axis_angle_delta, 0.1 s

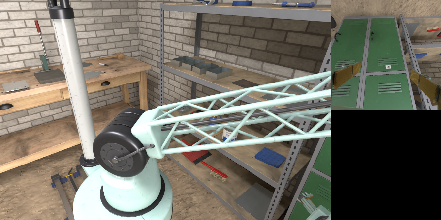R 650 -416 235, 87 4 -50, 6 98 18, 176. Base. Camera -168 -411 967, 54 69 -48, 79 -61 1

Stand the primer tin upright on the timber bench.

stay
